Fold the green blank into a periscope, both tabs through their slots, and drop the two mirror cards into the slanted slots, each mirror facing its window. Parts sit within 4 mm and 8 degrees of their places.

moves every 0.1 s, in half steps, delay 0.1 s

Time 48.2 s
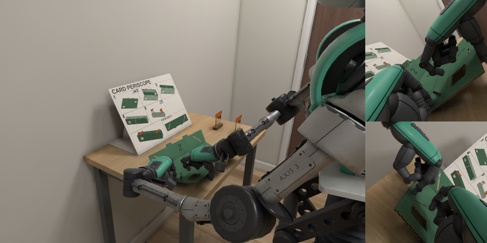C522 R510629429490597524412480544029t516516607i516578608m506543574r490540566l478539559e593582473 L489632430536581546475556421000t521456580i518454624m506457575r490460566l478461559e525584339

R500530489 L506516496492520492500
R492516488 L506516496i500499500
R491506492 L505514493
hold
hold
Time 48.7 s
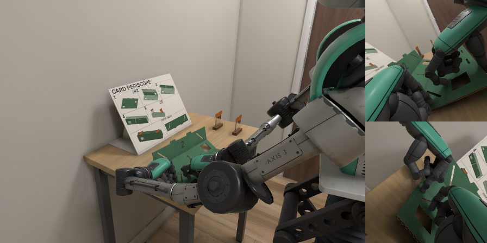C522 R510635427490597524412480544030t516515607i516578608m506543574r490540566l478539559e593584470 L490633429544581539468555423000t521456580i517452624m506457575r490460566l478461559e520578349

hold
L503512499
L503518499
Rt500501500 L503522497
L503526497i500499501
L503530499
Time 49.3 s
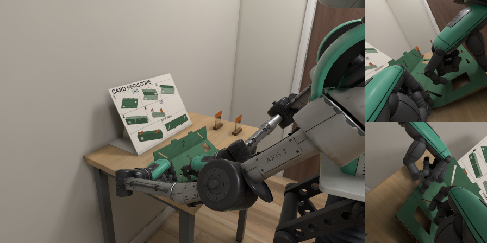C522 R510635427489596524412480544030t516515607i516578608m506543574r490540566l478539559e593584470 L490634429545581539468555423000t521456580i517451625m506457575r490460566l478461559e520578350

Rt500502499 L504532500i499499500
L506532501
Li500503499
Rt500502498
Li500505499
hold
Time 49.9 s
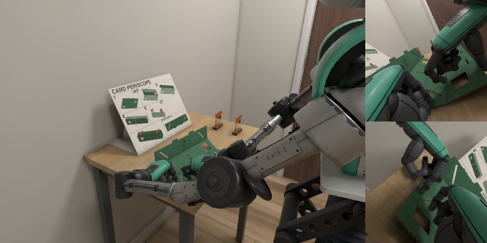C522 R510635427489596524412479543030t516516608i516578608m506543574r490540566l478539559e593584470 L490635429545580540468556424000t521456580i517448626m506457575r490460566l478461559e519577351

R494488504498498499500t500502498 L506532502i500503499
R488476508 L506534502i500504499
R484466513 L504536502
R478462515t499502498 L506536501i501505498
R475462518 Li501508498
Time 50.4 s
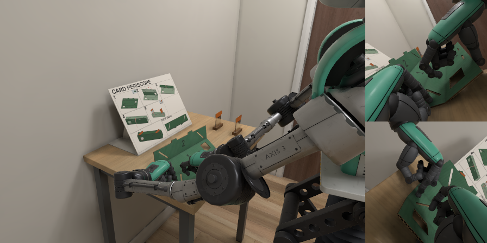C522 R509631428489596524412479543029t516516607i516578608m506543574r490540566l478539559e593583471 L490635429545580540468556424000t521456580i516447626m506457575r490460566l478461559e519577352

R472464520e482484512 Li501508498
R468468523 Li502512496
R465472526t500502497
R464478528 L509534499i502511497
R464484528 L508536497
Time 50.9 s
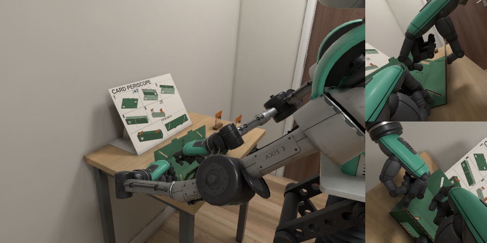C522 R503624433489596524412479543029t516516607i516578608m506543574r490540566l478539559e590580474 L490635430545580540468556424000t521456580i517449625m506457575r490460566l478461559e519577352

R462490527 Li501510497
R461496529t499500498 Li502513496
R470498524
R487500514 L507538499i503516494
R504492500
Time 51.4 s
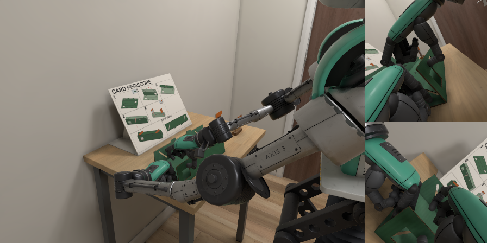C522 R496622438489597524412480543029t516517606i516578608m506543574r490540566l478539559e587578474 L490635430545580541468557424000t521456580i517447626m506457575r490460566l478461559e519577352

R521478492e504494511
R528456501
R528432521t499499499
R519420543 Li502517493
R505422559t500498500 Li502518493
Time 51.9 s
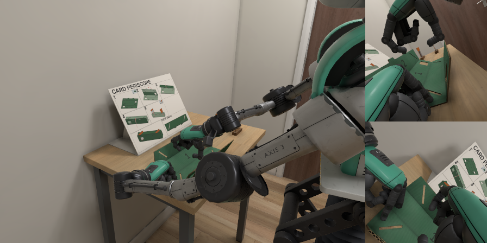C522 R502611439488596524412479543027t515518606i516578608m506543574r490540566l478539559e589576478 L490635430545579541468557424000t521456580i518447626m506457575r490460566l478461559e519576353

R497444553
R496472529t501498501 Li499518493
Li500520491
Rt500499500 Li500521491
hold
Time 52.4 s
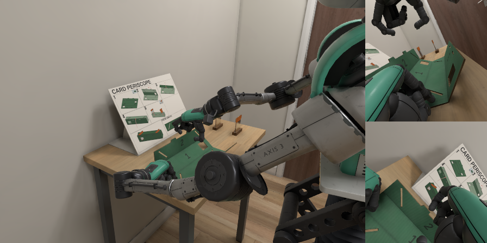C522 R502601447489597524412480543030t516516607i516578608m506543574r490540566l478539559e591572484 L490635430545579541469557424000t521456580i519449626m506457575r490460566l478461559e518576354

Li505522491
Li505520491
R492504503 Li505519492
L504540491
R495504502 Li505519491
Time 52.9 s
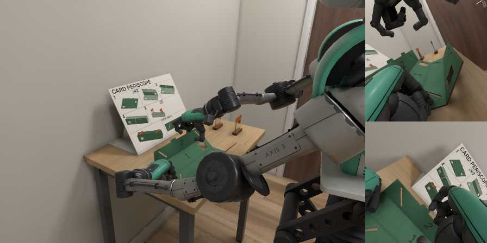C522 R502601447489596524412479543030t516516607i516578608m506543574r490540566l478539559e591572484 L490635430545579541468557424000t521456580i517451625m506457575r490460566l478461559e519576353

L503538493i505519492
hold
Li506520491
Rt501498504i500503506m500500505 Li505519491
Rt503491512i501512514m499505523
Rt500482516i504521516m499528544 Li506520491
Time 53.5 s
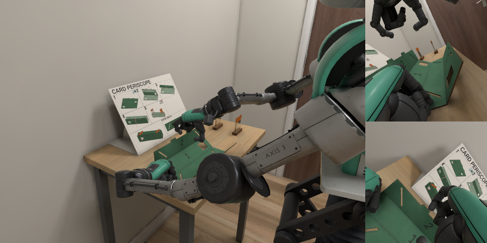C522 R502601447489596524412479543032t516515609i516580611m506543577r490540566l478539559e591572484 L490635430545580541468557424000t521456580i517451625m506457575r490460566l478461559e519576353

Rt498476512i506522510m500552544 Li506521490
Rt499482505i505512503m501556527 Li507522489
R495502502t499489500i504505500m502539508 Li506522490
Ri502502499m501518500 Li507522489
Li507522489
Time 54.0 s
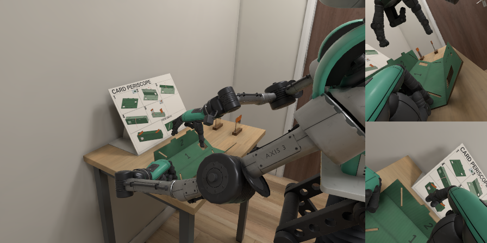C522 R502601447489596524412479543096t516489623i523604625m506603625r490540566l478539559e591572484 L490635430545580541468557424000t521456580i517451625m506457575r490460566l478461559e519577353

Rm500502500
R492502509497500497500t499504501i501496500m500494500 L502526494i507523489
R483502523492500494500t499510501i501492500m500488500e500488511 L502500496
R476502535488502493500t500511501i501492499m500488500 L501472498i507523488
R475500537488504493500t500513500m500488500 L501452498i506515491
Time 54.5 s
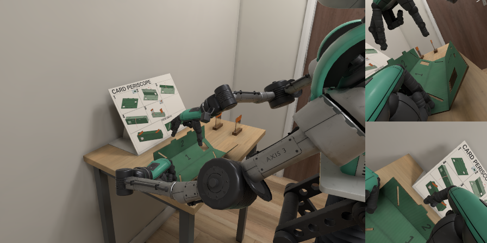C522 R500602450492598520411484544087t515495624i524595627m506598625r490540566l478539559e591571485 L491634430545581538468555423000t521457581i519462621m506457575r490460566l478461559e520578351

R479500534487504494500t500512500i500494499m500488500 L504440500495496507500i500501499
R481500535487502494500t500512500i500489500m500488500 L511444496483492519500i497488506
R480500537487502494500t500513500i500487500m500488500 L520450493473486528500i498490506
R479500539488504493500t500505500i500490500m500495500 L531458489470482529500i498491504
R480502537486504492500t500503500m500495500 L543470481472476525500i499494502e505496417
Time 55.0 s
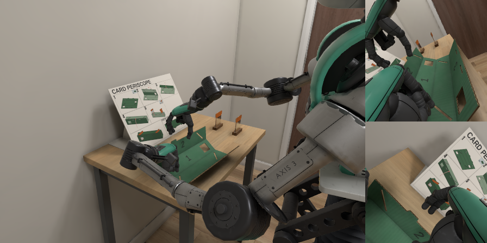C522 R494602459499600509412495547052t515513624i524581625m506580625r490540566l478539559e591568487 L493620429530591528467538413000t521456580i518456623m506457575r490460566l478461559e521581336

R478502536485502494500t500498500i499500500m500499500 L559480475475468522500i500498501
R480502537487502494500t500508499i500496499m500495499r500500499l500500499 L573490473479464517500
R480500537488504493500t500501500i500499500m500499500r501500500l501500500 L578494475483460514500i500498501
R480502537488506493500t500506500i500497500m500497500r500500499 L575500489488458512500i499498501
R480506537491506492500t500499501i500501501m500501501r500500501 L568506510493456510500
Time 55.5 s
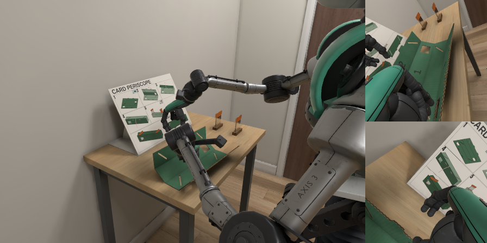C522 R489602469506600497414507550044t515517624i524576625m506576625r490540566l479539559e588566487 L508617422507599513491514401000t521456580i518453624m506457575r490460566l478461559e526581315

R480508537491506492500i500501500 L562512527501454509500
R480510537491508490500t500499500m500502500 L559514536504454511500
R483514534493508491500 L557514540506454511500
R487520529494508489500 L552514542506454511500
R492528523494506489500 L546514544509454510500
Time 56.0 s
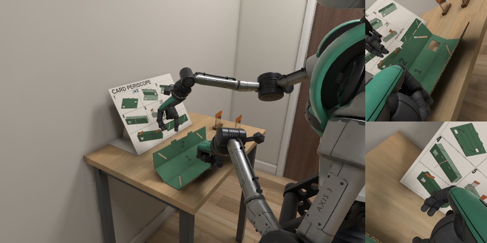C522 R484605478515598488418519554045t515517625i524577625m506577625r490540566l479539559e582563485 L524620430493599514530515406000t521456580i517452625m506457575r490460566l478461559e541591317

R496536514492504488500 L537518546512454514500
R500538504493502491500 L531518548513456514500
R504540500495502491500 L528518551513456516500e577516555
R506534496496500494500 L521514542512466514500e543508547
L512508523507482509500e516502524
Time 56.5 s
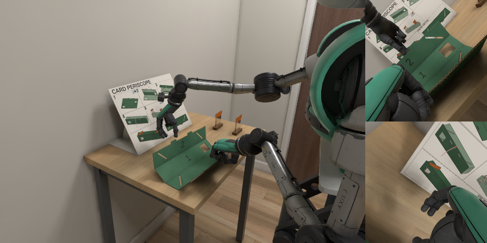C522 R484615480524595482422530555045t515517624i524577625m506577625r490540566l479539559e577563481 L533625442476595518561529426000t521456580i517452625m506457575r490460566l478461559e564599330

R501504498
hold
hold
hold
hold
R503498499
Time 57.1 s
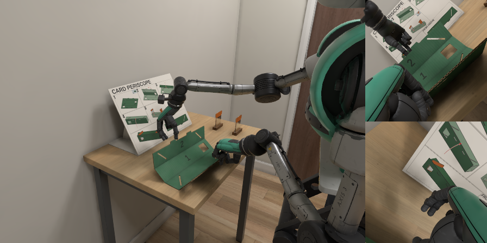C522 R484616479525595482422531555045t515517624i524577625m506577625r490540566l479539559e577563480 L533625444473594518564532430000t521456580i517452625m506457575r490460566l478461559e566599333

R505496498
R505496498
hold
hold
Ll502504500
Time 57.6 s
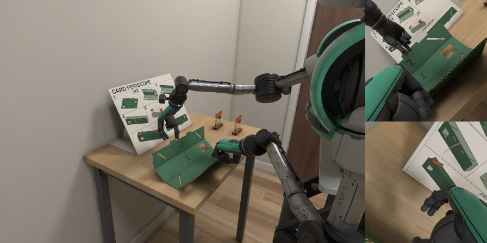C522 R485615479525595482422531555045t515517624i524577625m506577625r490540566l479539559e578564481 L533625444473594518563532430000t521456580i517452625m506457575r490460566l478461559e566599333

R500500500
Ll502504501
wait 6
Rl502496501
hold
hold
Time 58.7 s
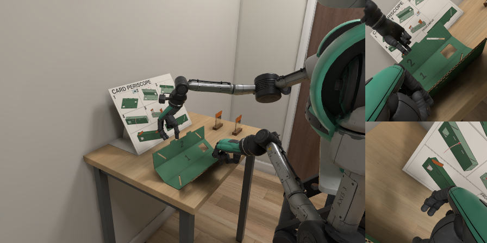C522 R485615479525595482422531555045t515517624i524577625m506577625r490540566l479538560e578564481 L533625444473594518563532430000t521456580i517452625m506457575r490460566l480466560e566599333

hold
hold
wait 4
R510500482499506497500 L486500492498506499500
R520498463496508494500e507504503 L474502484494510499500
R532492457494506493500 L473498491496508498500
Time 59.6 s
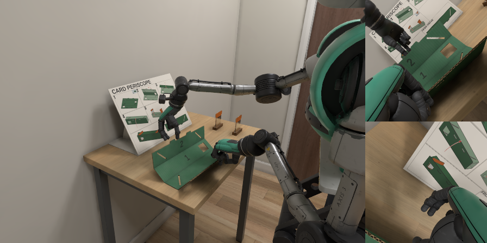C522 R486615477525595480424532556045t515517624i524577625m506577625r490540567l481535561e578564481 L531626443473595518562531428000t521456580i517452625m506457575r491460566l480466560e565599333

R539484460492502492500t500499500 L481492503498504499500
R546488463493500491500 L487490510
R545496465493500491500 L486490512
R542506468493500491500 L486492512
R537512470491500490500 L487494510
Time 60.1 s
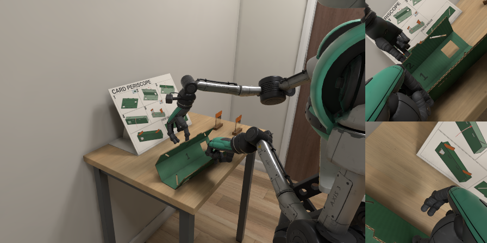C522 R497613467531592475428540556043t516519624i524577625m506577625r490540567l481535561e583566483 L527624444474595517560530425000t521456580i518454624m506457575r491460566l480466560e561599333

R533520473491500490500 L490496509
R530524476493498491500 L490498509
R526528481493498491500 L493500506
R520528485493500491500 L494500504
R516530489493500491500
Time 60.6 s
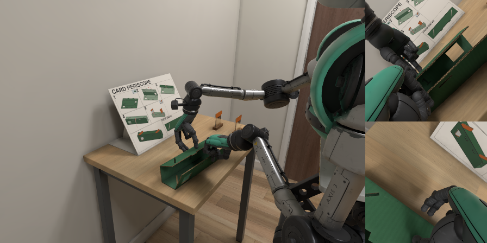C522 R505618460539586469431550552044t516518624i524577625m506577625r490540567l481535561e587570483 L525622446474595517560530426000t521456580i518455623m506457575r491460566l480466560e560599335

R510526491492500492500 L497502501
R507518494
hold
hold
R499504502
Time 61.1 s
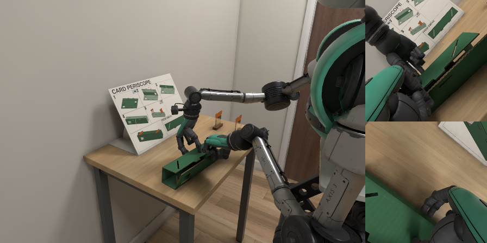C522 R508621458543583465434556550047t516515624i524577625m506577625r490540567l481535561e587571482 L525622446474595517560530426000t521456580i518455623m506457575r491460566l480466560e559599336

R499506502501500498500 L497502501
R497510503496500494500 L492502508
R496516505490500487500 L486502513
R493518506487500484500
R493518506487498484500
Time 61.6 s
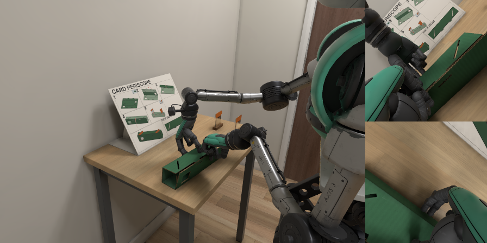C522 R507623459549578461438562548050t516512624i524577625m506577625r490540567l481535561e585571480 L523622447474595517560530426000t521456580i518455623m506457575r491460566l480466560e559599337

L497502501
R498506504499500497500
hold
hold
R499506502
R498506504500500500500 L497502503
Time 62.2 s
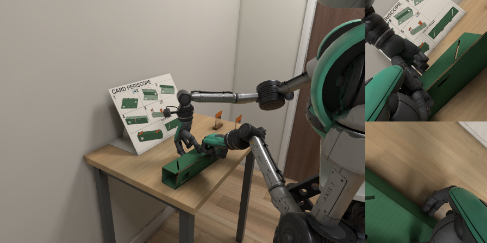C522 R507624459554573458442569544052t516510624i524577625m506577625r490540567l481535561e580570478 L523623447474595517560530425000t521456580i518455623m506457575r491460566l480466560e558599337

R498508504498500499500
R498508504 L496500505
R498508504500500500500 L496500505
R498508504500500500500 L493500506
hold
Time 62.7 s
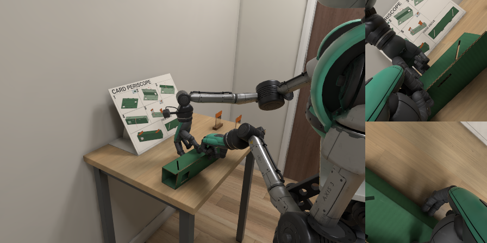C522 R507625459555572457443570543053t515509624i524577625m506577625r490540567l481535561e580569477 L522623448474595517560530425000t521456580i518455624m506457575r491460566l480466560e558599338

hold
hold
R499508502499500497500 L493502506
R499510502 L489502510
R497510501497500497500 L486502512
